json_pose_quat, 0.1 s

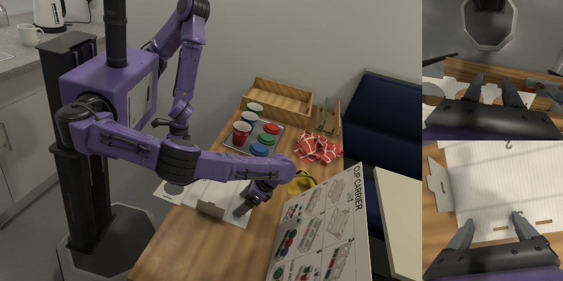R 537 -104 18, -37 5 -93, 13 99 0, 82. L 253 40 18, -3 1 -100, 13 99 0, 42. Base. Camera 473 -804 739, -9 81 -58, 96 22 15
{"right": {"position": [0.537, -0.104, 0.018], "rotation": [0.187, -0.063, -0.980, -0.012], "gripper": 0.082}, "left": {"position": [0.253, 0.040, 0.018], "rotation": [0.015, -0.065, -0.998, -0.002], "gripper": 0.042}, "base": [0.000, 0.000, 0.000]}

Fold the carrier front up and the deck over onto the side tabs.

{"right": {"position": [0.537, -0.104, 0.007], "rotation": [0.190, -0.063, -0.980, -0.012]}, "left": {"position": [0.258, 0.040, 0.012], "rotation": [0.016, -0.066, -0.998, -0.001]}}
